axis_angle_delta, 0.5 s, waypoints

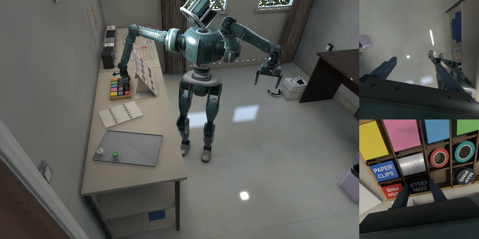R 165 -619 848, 0 0 -100, -88 -48 0, 50. L 313 475 1216, 0 0 -100, 0 -100 0, 110. Base. Camera 1562 350 1984, -69 -24 -68, -32 95 0

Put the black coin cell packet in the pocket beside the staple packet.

right position: 0.1 -0.1 -0.2; gripper: 6.5
left position: 0.0 0.0 0.0
